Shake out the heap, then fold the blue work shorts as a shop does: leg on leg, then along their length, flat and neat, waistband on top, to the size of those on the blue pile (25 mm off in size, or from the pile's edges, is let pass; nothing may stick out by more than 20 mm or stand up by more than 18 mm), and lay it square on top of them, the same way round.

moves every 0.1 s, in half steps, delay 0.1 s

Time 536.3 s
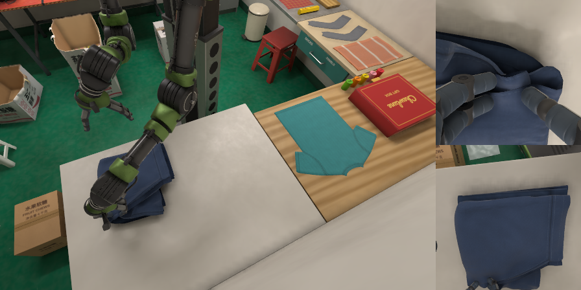C560 R411653357500600500591500541126t500425646i512574647m488574647e410629443 L415702288500600500407500463023t500521646i512481646m488480647e475626367

L499484502t500502500i500499500
L501478503t500501500
L501474503i500498500m500500501
L502472501
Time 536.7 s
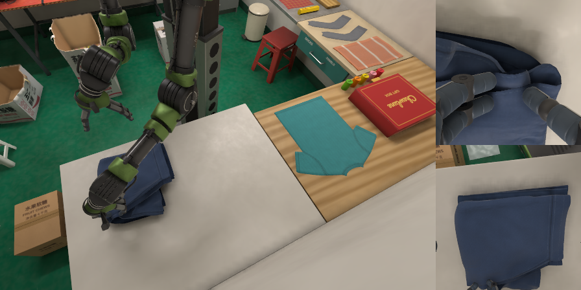C560 R411653357500600500591500541126t500425646i512574647m488574647e410629443 L414699288500600500407500463025t500522646i512480646m488480646e475626368

L502472501t500501500i500498500m500498500
L503474499
L505476499502500501500t500504500i500496501m500496500
L511480497503498502500t500504500i500496500m500495500
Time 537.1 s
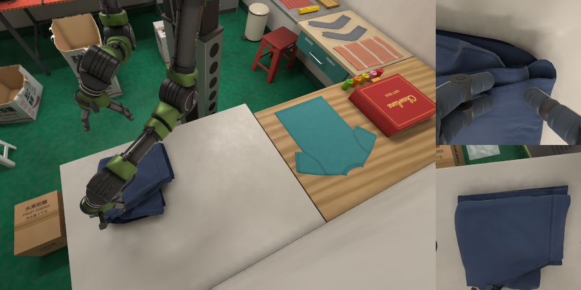C560 R411653357500600500591500541126t500425646i512574647m488574647e410629443 L415695288500600500407500463027t500523646i512478646m488479647e476626368

L516484496505498503500i500496500
L521486492505498503500t500505500i500494500m500494500
L524488491506500501500i500496500m500497500
L522488490508500502500t500507500i500493500m500493500
